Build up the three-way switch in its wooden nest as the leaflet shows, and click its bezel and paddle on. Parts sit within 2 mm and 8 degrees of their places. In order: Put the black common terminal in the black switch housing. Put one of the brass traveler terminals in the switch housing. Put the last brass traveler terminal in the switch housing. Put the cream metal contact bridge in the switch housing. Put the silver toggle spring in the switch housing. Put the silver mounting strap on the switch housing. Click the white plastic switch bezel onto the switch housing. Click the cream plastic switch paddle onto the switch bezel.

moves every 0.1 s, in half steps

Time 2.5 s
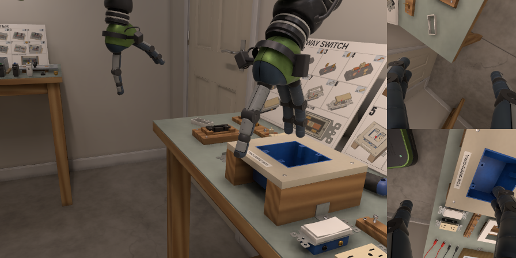C519 R532543370500600500573500568126t500425646i512574647m488574647e481457331 L463535474535588533436548440126t500575645i512426647m488426647e392473407

R495496496 L497498498
R500494503497516490500 L494498488500510503500
R513490512494540475500 L488498469501526508500
R521484518492566461500 L484498445505548514500
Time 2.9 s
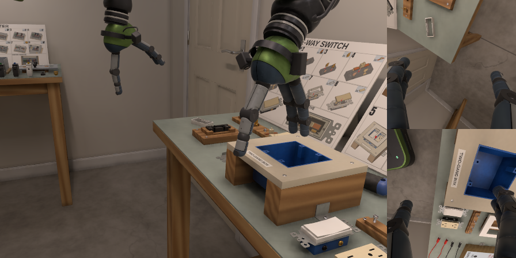C519 R533542371504600498577498563126t500425646i512574647m488574647e481457331 L463535473535588531433547443126t500575645i512426647m488426647e391474406

R528476516492586454500 L481500426508566519500
R523470502498602453500 L481500406509580522500
R516464482503612457500 L480502390510592523500
R498464456508618463500 L478502376511602526500
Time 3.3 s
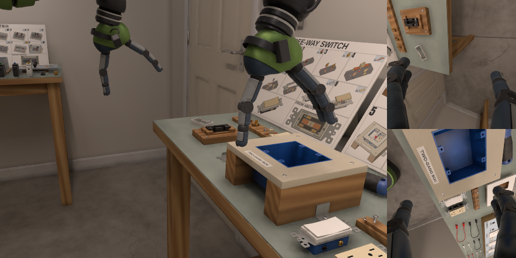C519 R539538372526595486596475512126t500425646i512574647m488574647e475466328 L460536457536591519410540482126t500575645i512426647m488426647e388480397

R480466430513620472500 L474502365511608528500
R457470407516616482500 L470500357512612531500
R440472387519612492500 L466498352509612534500
R429474379522606501500 L464498352508610536500
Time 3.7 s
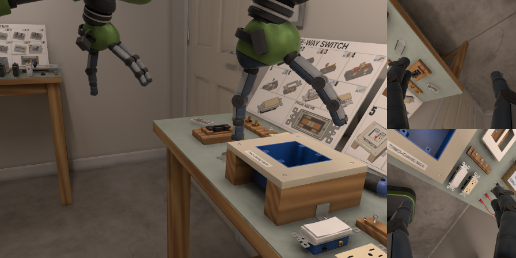C519 R533533358525594478582467452126t500425646i512574647m488574647e464481314 L456536435528596505411524539126t500575645i512426647m488426647e381488385

R427478375524600505500 L463498357507606538500
R429482379525596506500 L463504369507600538500
R436486386527592508500 L464512385506592535500
R443490397527590508500 L468524406506580532500
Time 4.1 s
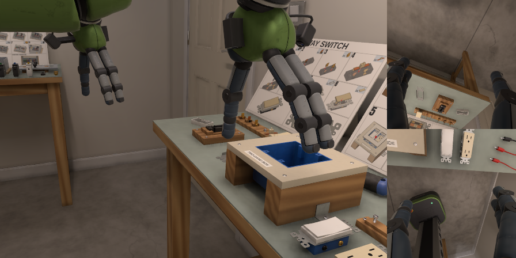C519 R522531340511598482547479414126t500425646i512574647m488574647e451491299 L450537415510600499441507580126t500575645i512426647m488426647e375492374

R450492407526586509500 L476534429506568525500
R457496417524580508500 L483532452504548518500
R463502429522572507500
R473508442521562506500 L494510488
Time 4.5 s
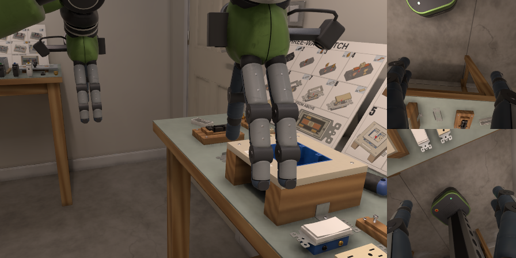C519 R516531327501600493508493401126t500425646i512574647m488574647e438496289 L447541408500600500463500593126t500575645i512426647m488426647e371494370

R482514454518550503500
R490514470512534501500 L498500499500502500500
R493510482
hold
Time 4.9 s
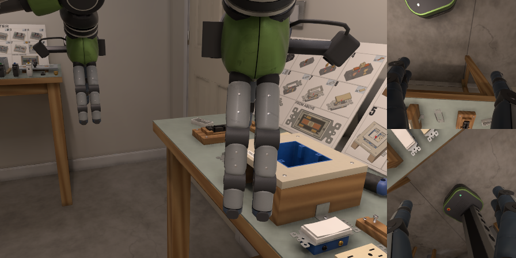C519 R514533323499600500489500401126t500425646i512574647m488574647e431497285 L447542407499600500464500593126t500575645i512426647m488426647e370494370

R498500496500504500500
hold
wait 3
L496498499
R494498501 L494498498
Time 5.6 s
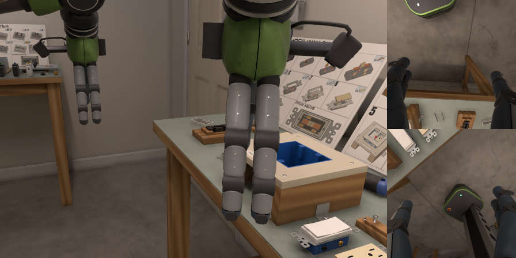C519 R514533322499600500488499401126t500425646i512574647m488574647e431497285 L447542407499600500464500593126t500575645i512426647m488426647e370494370

hold
hold
hold
hold
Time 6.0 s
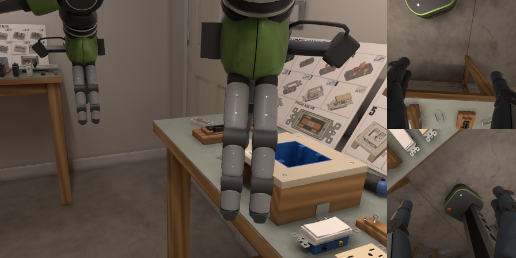C519 R514533323499600500488499401126t500425646i512574647m488574647e430497285 L447542407499600500464500593126t500575645i512426647m488426647e370494370

B502501499
B507505496
B514510492
B522516488
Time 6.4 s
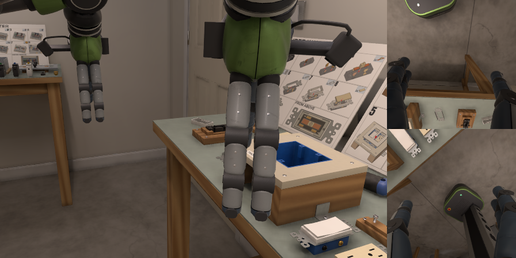C519 R515533324499600500487500401126t500425646i512574647m488574647e431497288 L449541410500600500465499594126t500575645i512426647m488426647e372494373

B529521484
B536525481
B542529477
B547532474
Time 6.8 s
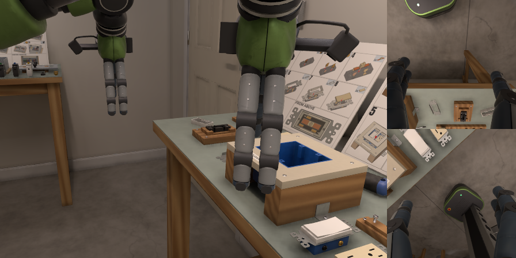C519 R520533335499600500481499402126t500425646i512574647m488574647e433497302 L460542424500600500471500596126t500575645i512426647m488426647e379494390

B551535472
R498498499 B554537471
B557538469
B558539468
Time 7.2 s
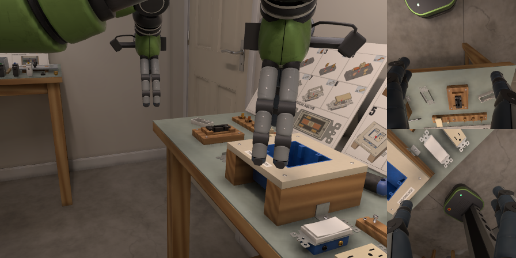C519 R528533349499600500472499404126t500425646i512574647m488574647e439497323 L476542443499600500480500598126t500575645i512426647m488426647e392494416

B559540468
B559541468
B558540468
B556538469
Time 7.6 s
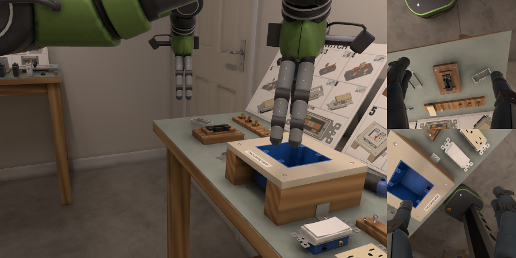C519 R538533363499600500463499407126t500425646i512574647m488574647e447497346 L496542462499600500489500599126t500575645i512426647m488426647e409494442

B552535471
B548533474
B543530477
B538526479
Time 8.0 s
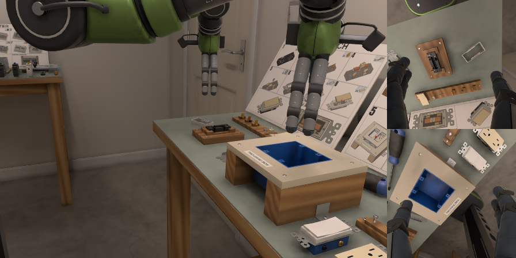C519 R548533374499600500456499410126t500425646i512574647m488574647e455497364 L512542475499600500497500600126t500575645i512426647m488426647e425494463

B531521482
B524517486
B517512491
B510507495
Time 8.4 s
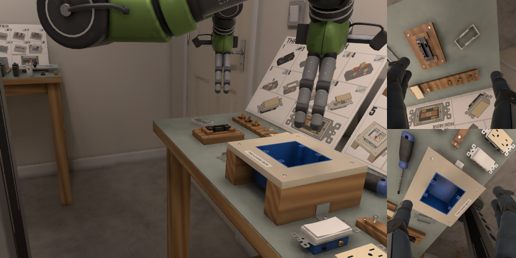C519 R552533378499600500453499412126t500425646i512574647m488574647e460497373 L521542481499600500500500600126t500575645i512426647m488426647e435494474

hold
hold
hold
hold
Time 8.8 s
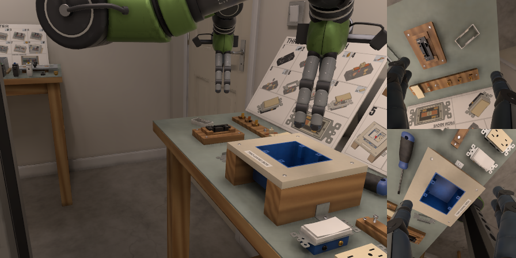C519 R552533378499600500453500412126t500425646i512574647m488574647e461497374 L520541481500600500501500600126t500575645i512426647m488426647e435494474

hold
hold
hold
hold
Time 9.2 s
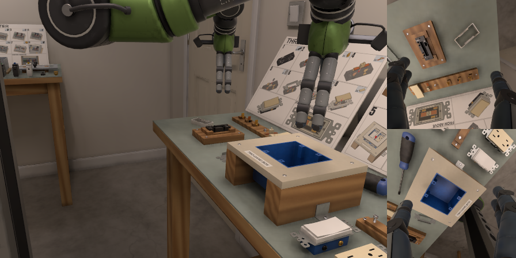C519 R552533378499600500453499412126t500425646i512574647m488574647e461497374 L521542481499600500500500600126t500575645i512426647m488426647e436494474

hold
Lt500497500i500504500m500504500
Lt500493500i500507501m500507501
Lt500477505i500507501m500523506
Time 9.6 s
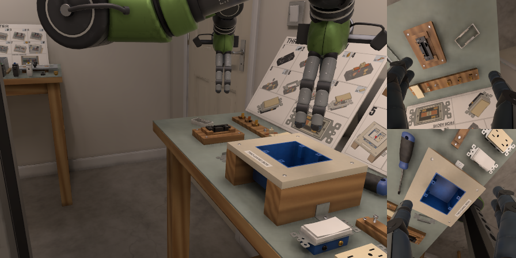C519 R552533378499600500453499412126t500425646i512574647m488574647e461497374 L521542481499600500501500600121t500569646i512431647m488432647e436494474

Lt500466506i500508501m500523505
Lt500466503i500508501m500524504
Lt500466498i500508500m500524501
Lt500467494i500508500m500523499
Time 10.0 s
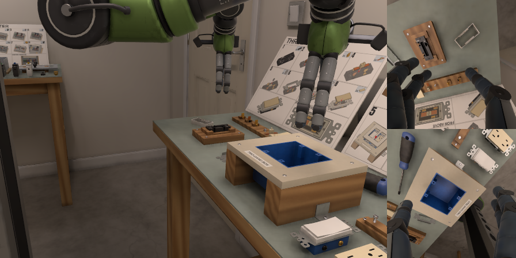C519 R552533378499600500453499412126t500425646i512574647m488574647e461497374 L521542481499600500500500600058t500527650i512441648m488462652e436494474

Lt500474494i500507500m500523498
Li500507499m500518496
Li500506499m500513496
Li500504499m500508496
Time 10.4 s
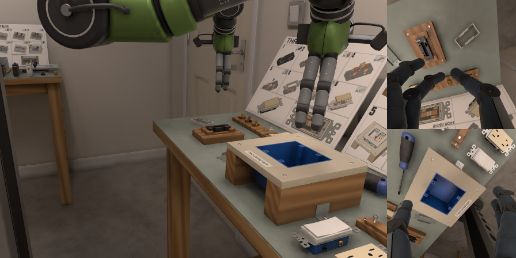C519 R552533378499600500453499412126t500425646i512574647m488574647e461497374 L521542481499600500500500600023t500507645i512450647m488484648e436494474

hold
Lm500502499
hold
L501498502
L523498513501506498500
L553500525501514496500
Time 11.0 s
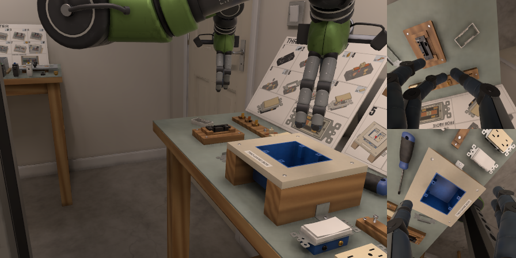C519 R552533378499600500453499412126t500425646i512574647m488574647e461497374 L522542481500600500501500600021t500506644i512451647m488487647e436494474

L586510541504524495500
L609526549504532493500
L601560549504540495500
L580590541500544500500
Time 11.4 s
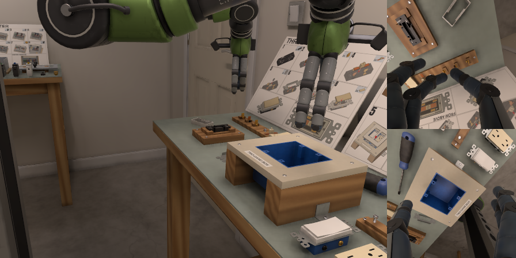C519 R552533378499600500453499412126t500425646i512574647m488574647e461497374 L537545488502600502516498599021t500506644i512451647m488487647e446490475

L549606526498542501500
L527600516497536503500
L510572507498524501500
hold
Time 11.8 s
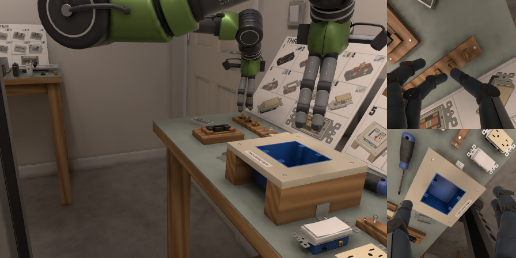C519 R552533378499600500453499412126t500425646i512574647m488574647e461497374 L543559491500600500534500594021t500506644i512451647m488487647e452488477

hold
hold
hold
hold
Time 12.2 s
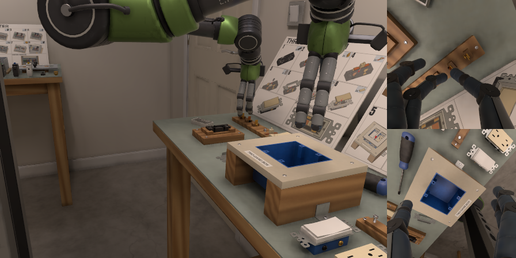C519 R552533378499600500453499412126t500425646i512574647m488574647e461497374 L543563491500600500537500593021t500506644i512451647m488487647e452488477

L498510501
L498518501
L498524501
L498524501
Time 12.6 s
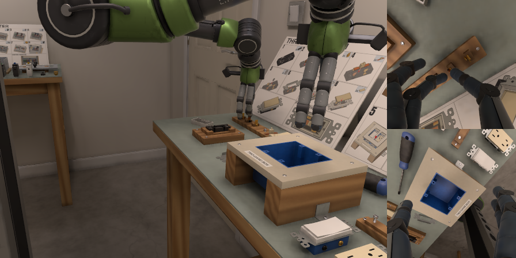C519 R552533378499600500453499412126t500425646i512574647m488574647e461497374 L543565491500600500537500593021t500506644i512451647m488487647e453487477

L498520499
L498514499
L499510498
hold
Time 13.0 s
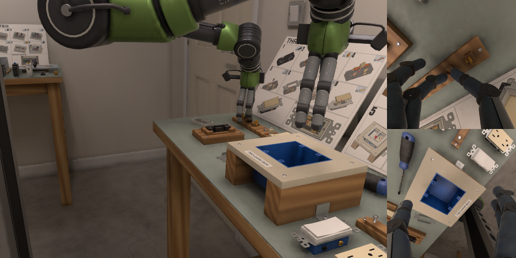C519 R552533378499600500453499412126t500425646i512574647m488574647e461497374 L544568491500600500537500593021t500506644i512451647m488487647e454487477

L498502499
hold
hold
Lm500505499
hold
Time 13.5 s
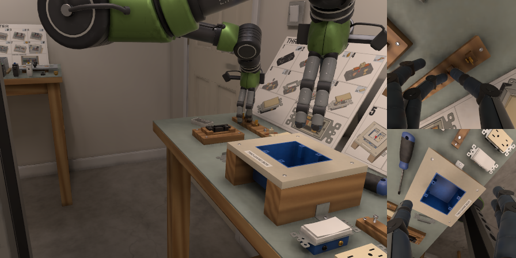C519 R552533378499600500453499412126t500425646i512574647m488574647e461497374 L544568491500600500537500593020t500506644i512451647m488488646e454487477

Lm500505499
Lm500505499
Lm500505499
Lm500503499
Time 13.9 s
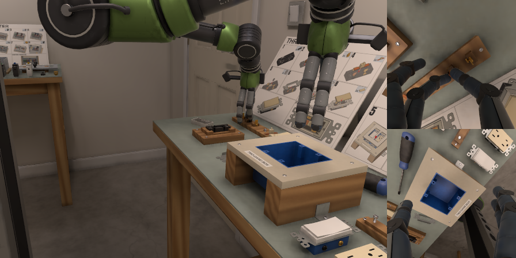C519 R552533378499600500453499412126t500425646i512574647m488574647e461497374 L544568491500600500537500593017t500506644i512451647m488493645e454487477

Lm500504499
Lm500505498
Lt500499499m500506497
hold
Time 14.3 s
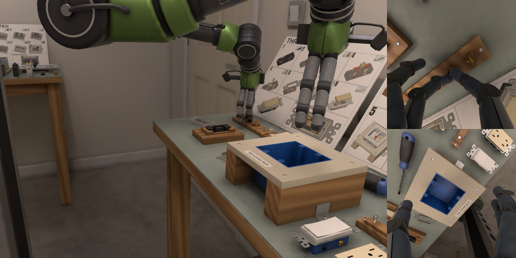C519 R552533378499600500453499412126t500425646i512574647m488574647e461497374 L544568491500600500537500593016t500507644i512451647m488496645e454487477

hold
Lt500498499
Lt500497499
Lm500503499
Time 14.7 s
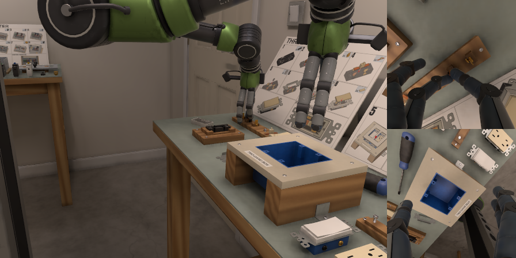C519 R552533378499600500453499412126t500425646i512574647m488574647e461497374 L544568491500600500537500593016t500506644i512451647m488496644e454487477

Lm500502499
L498492501
L498486501
L498480501
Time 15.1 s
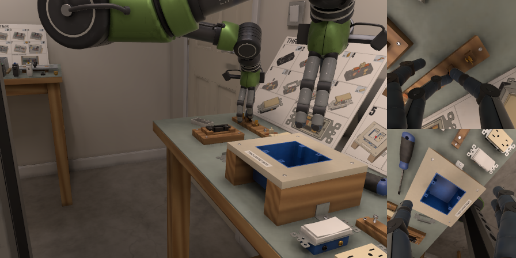C519 R552533378499600500453499412126t500425646i512574647m488574647e461497374 L544567491500600500537500593016t500506644i512451647m488496644e454487477

L496476499
L488464490502498499500
L477454477504496499500
L457452453504496499500
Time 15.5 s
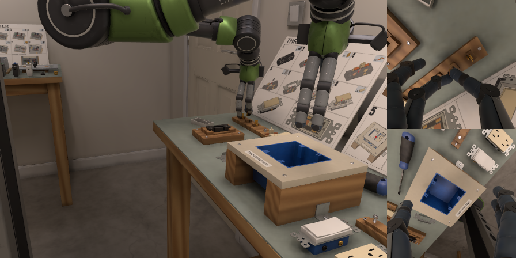C519 R552533378499600500453499412126t500425646i512574647m488574647e461497374 L543563490501600501536499593016t500506644i512451647m488496644e451488476

L435458428
L410470404502500501500
L397482392502504501500
L392494389501508498500
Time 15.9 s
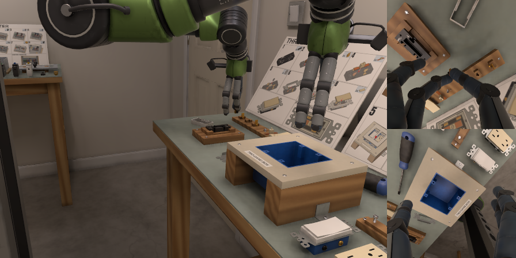C519 R552533378499600500453499412126t500425646i512574647m488574647e461497374 L529557475501600503536497593016t500506644i512451647m488496644e439493473

L397502394499512498500
L411512411497512495500
L429518428497512495500
L455524454
